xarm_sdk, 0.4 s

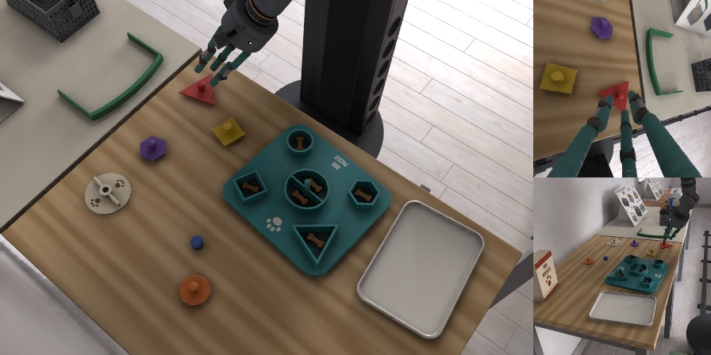R 393 -65 75, 37 -42 -83, 54 -63 56, 34. Camera 894 525 996, -35 -31 -88, -63 78 -2
arm.set_servo_cartesian([392.7, -65.5, 74.8, 145.9, -0.3, 40.5])
arm.set_gripper_position(226)

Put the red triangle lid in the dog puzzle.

arm.set_servo_cartesian([407.5, -80.6, 48.5, 145.9, -0.3, 40.5])
